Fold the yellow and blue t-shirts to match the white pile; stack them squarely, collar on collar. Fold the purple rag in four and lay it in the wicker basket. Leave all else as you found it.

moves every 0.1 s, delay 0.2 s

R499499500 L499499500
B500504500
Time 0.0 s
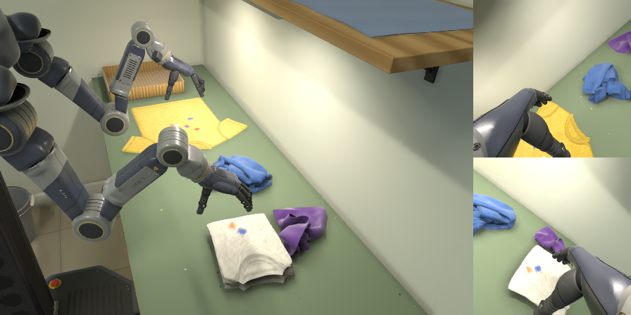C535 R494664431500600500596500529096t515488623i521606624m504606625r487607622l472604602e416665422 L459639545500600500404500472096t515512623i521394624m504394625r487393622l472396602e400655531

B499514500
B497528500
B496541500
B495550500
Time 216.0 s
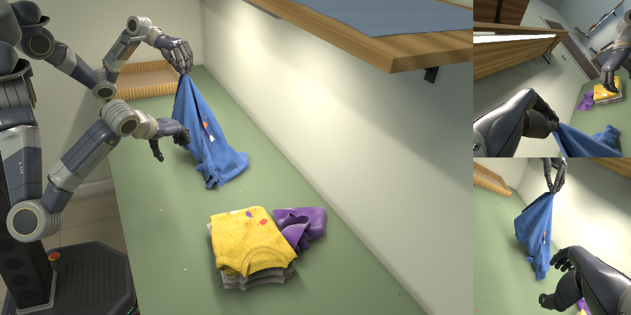C535 R455649477514597522550474582060t515509624i521584625m504584625r487585622l473587609e388655409 L457615546547581464436559550000t514461625i519453625m504452626r487453622l472451609e374649595

R493493504505492499500 L483473506498498497500
R493493505505492498500 L482473506498498497500
R494493505505493498500 L482473505498498497500
R493492505505493498500e501498499 L483473505498498497500
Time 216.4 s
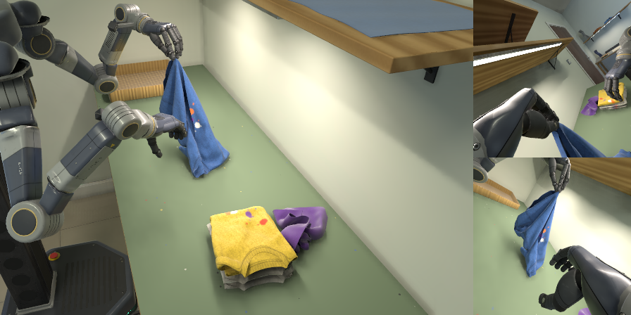C535 R452646479513594530539467586060t515509624i521584625m504584625r487585622l473587609e388655409 L450603549551578463437563546000t514461625i519453625m504452626r487453622l472451609e375646599

R493492505505492498500 L483472505498498497500
R493492506505492498500 L482472505498498497500
R492492507505492499500 L483472504498499497500
R493492507504493499500 L484473504498499498500
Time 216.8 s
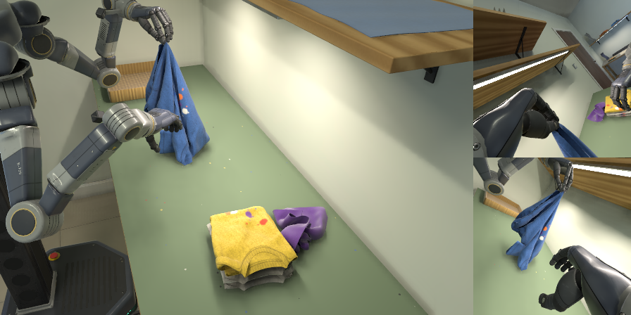C535 R450642482512591539528459587060t515509624i521584625m504584625r487585622l473587609e388655409 L443591551556574463439567542000t514461625i519453625m504452626r487453622l472451609e376640603

R494493505503494498500 L487478503498498498500
R495494504503495499500 L490484502
L494492500
hold
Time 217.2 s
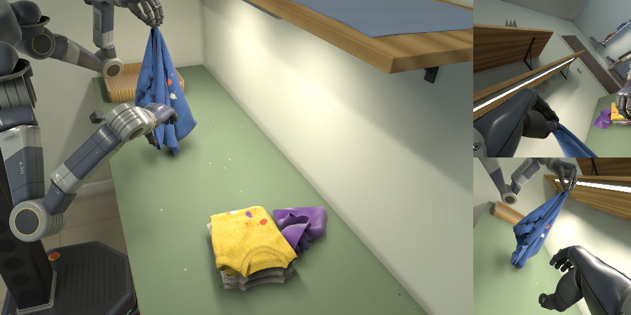C535 R447639485509589545518454587060t515509624i521584625m504584625r487585622l473587609e390655410 L437580553559571462440570539000t514461625i519453625m504452626r487453622l472451609e378633607

hold
L499499500
hold
hold
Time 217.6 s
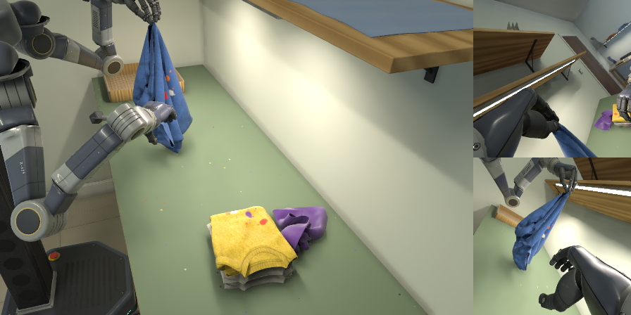C535 R447639485508588546517453587060t515509624i521584625m504584625r487585622l473587609e390655410 L436579553559571462440570539000t514461625i519453625m504452626r487453622l472451609e378633607

hold
hold
hold
hold
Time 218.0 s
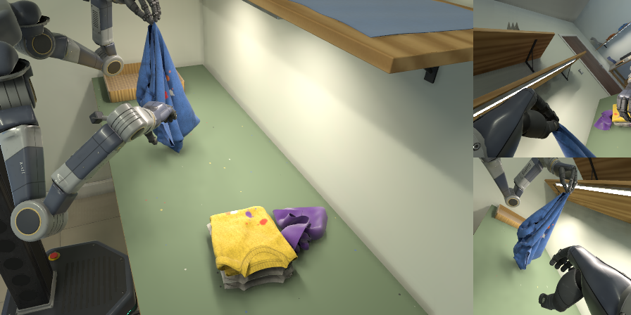C535 R447639485508588546517453587060t515509624i521584625m504584625r487585622l473587609e390655410 L436579553559571462440570539000t514461625i519453625m504452626r487453622l472451609e378633607

hold
hold
hold
hold
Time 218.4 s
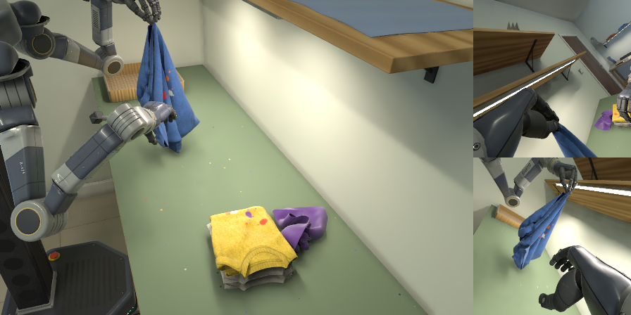C535 R447639485508588546517453587060t515509624i521584625m504584625r487585622l473587609e390655410 L436579553559571462440570539000t514461625i519453625m504452626r487453622l472451609e378633607

hold
hold
hold
hold
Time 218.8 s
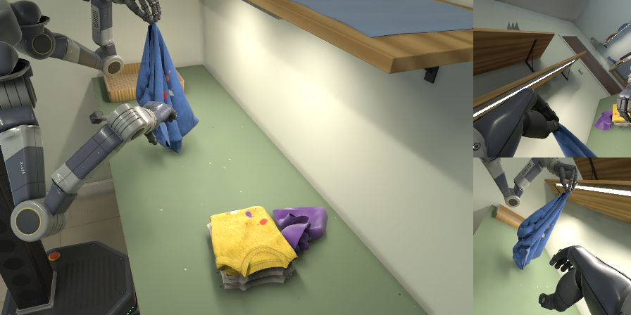C535 R447639485508588546517453587060t515509624i521584625m504584625r487585622l473587609e390655410 L436579553559571462440570539000t514461625i519453625m504452626r487453622l472451609e378633607

Li501511495
hold
hold
Li496508496
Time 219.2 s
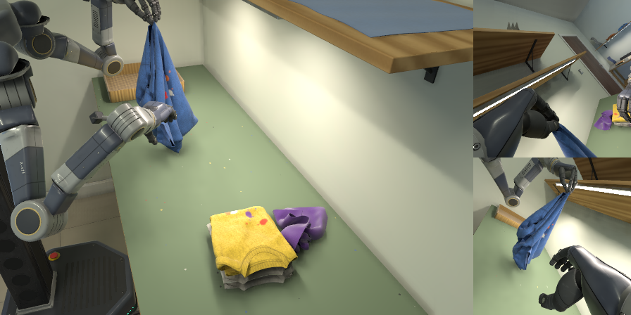C535 R447639485508588546517453587060t515509624i521584625m504584625r487585622l473587609e390655410 L436579553559571462440570539000t515460625i522454624m504451626r487453622l472451609e378633607

hold
hold
Li498511495
hold
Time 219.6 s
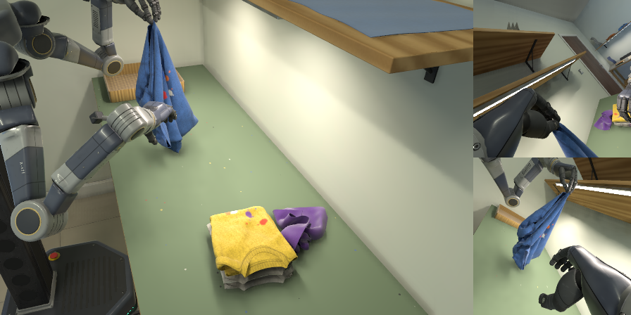C535 R447639485508588546517453587060t515509624i521584625m504584625r487585622l473587609e390655410 L436579553559571462440570539000t515460625i521452625m504451626r487453622l472451609e378633607

hold
hold
hold
hold
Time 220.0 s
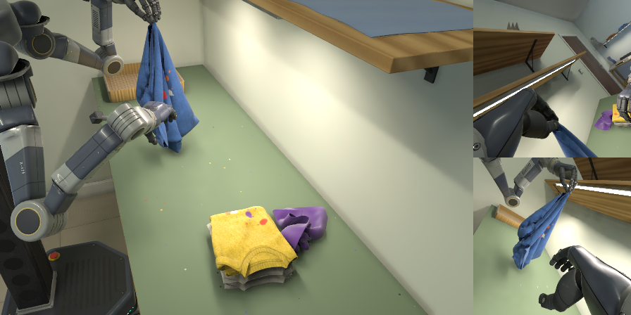C535 R447639485508588546517453587060t515509624i521584625m504584625r487585622l473587609e390655410 L436579553559571462440570539000t514460625i517451625m504452626r487453622l472451609e378633607

hold
hold
hold
hold
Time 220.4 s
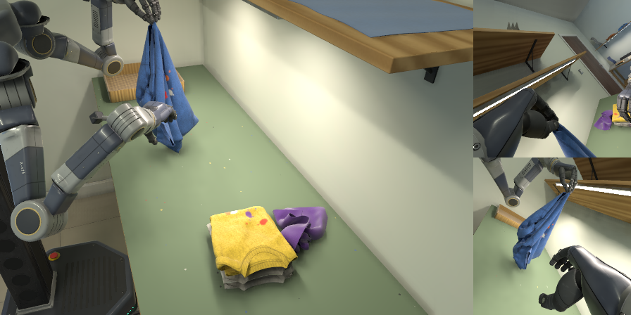C535 R447639485508588546517453587060t515509624i521584625m504584625r487585622l473587609e390655410 L436579553559571462440570539000t514460625i518451625m504452626r487453622l472451609e378633607

hold
hold
hold
hold
